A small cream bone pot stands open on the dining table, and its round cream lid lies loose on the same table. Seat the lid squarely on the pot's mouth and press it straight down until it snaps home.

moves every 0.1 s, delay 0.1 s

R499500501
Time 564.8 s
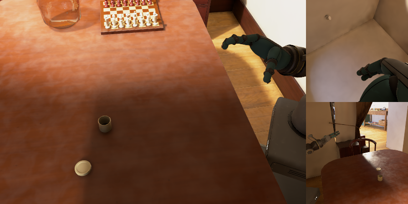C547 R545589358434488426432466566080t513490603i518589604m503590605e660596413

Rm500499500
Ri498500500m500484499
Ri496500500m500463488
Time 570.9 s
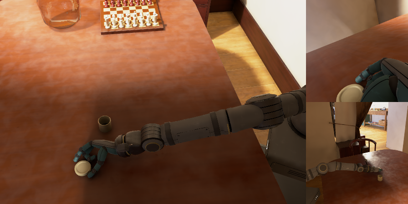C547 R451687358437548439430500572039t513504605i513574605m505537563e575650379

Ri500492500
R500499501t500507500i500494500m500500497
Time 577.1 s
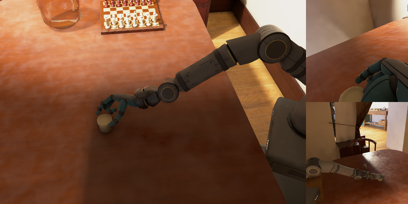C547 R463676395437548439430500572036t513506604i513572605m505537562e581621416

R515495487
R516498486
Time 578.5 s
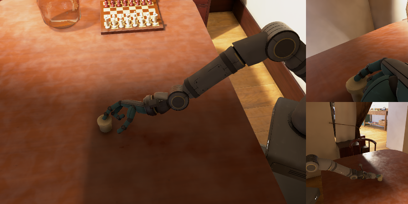C547 R470678390436547439430498572036t513506604i517574605m505537562e583617413

Ri493497500
R499508500
R499504500i492497500
R498498500
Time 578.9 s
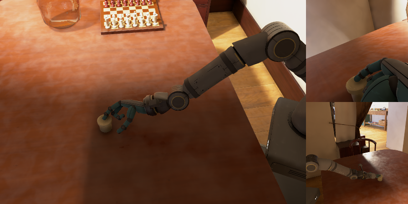C547 R470677390436547439430498572036t513506604i516573606m505537562e583617413

R498490500i492497499
R499481502
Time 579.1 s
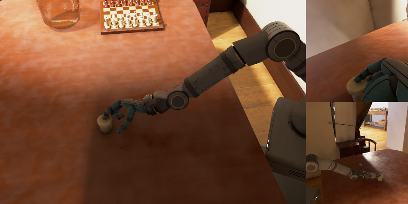C547 R469677390436547439430498572036t513506604i514573606m505537562e584617413

R506470508i495497499
R515460516i498499500
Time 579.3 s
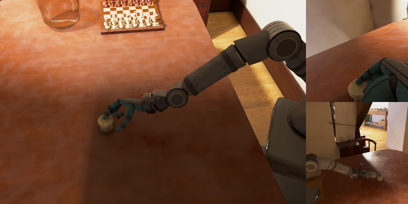C547 R469675390437548439430500572035t513506604i510571605m505537562e584616412

R527461527500500500500i501501500
R535468535i502502500
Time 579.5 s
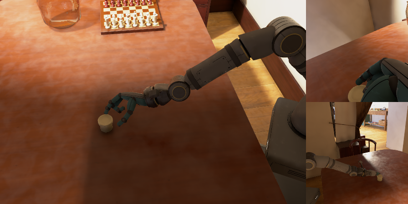C547 R471669392437548439430500572034t513506604i510571605m505537562e587613413

R538478538
R535486535
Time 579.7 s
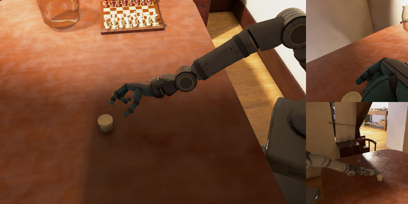C547 R476664397437548439431500572035t513507604i512572605m505537562e592608416

R525492524
hold
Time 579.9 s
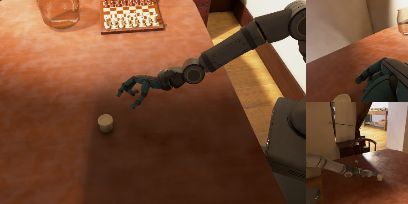C547 R482662402437548439431500572035t513507604i512573605m505537562e598605420

hold
hold
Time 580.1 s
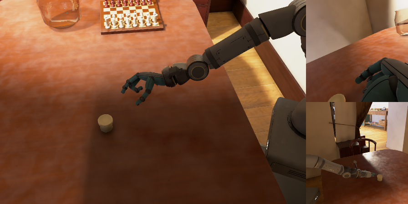C547 R484662404437548439430500572035t513507604i512573605m505537562e600603422

hold
hold
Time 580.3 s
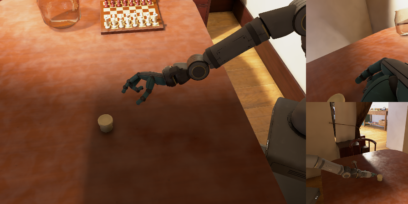C547 R484661404437548439430500572035t513507604i512573605m505537562e601603422

R500500501
hold
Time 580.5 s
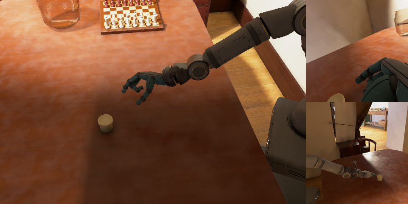C547 R484661404437548439430500572035t513507604i512573605m505537562e601603422

hold
hold
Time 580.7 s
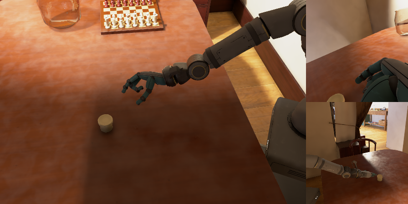C547 R484662405437548439430500572035t513507604i512573605m505537562e601603422

hold
hold
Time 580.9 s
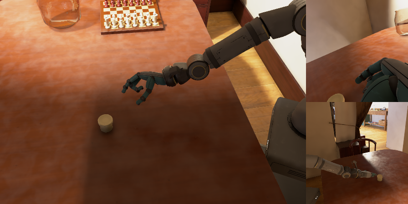C547 R484662405437548439430500572035t513507604i512573605m505537562e601603423

done
